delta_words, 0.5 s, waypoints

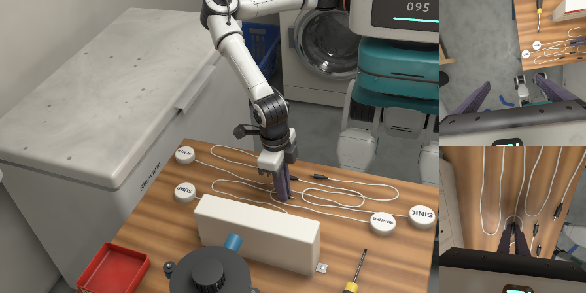R 43 879 792, 6 100 -3, 45 0 89, 10. L 461 539 694, 0 100 0, -91 0 42, 128. Base. Camera 894, -9 66 75, 99 14 0

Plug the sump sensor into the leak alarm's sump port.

R right 14 up 49 near 34 cw 22 close 10 L right 0
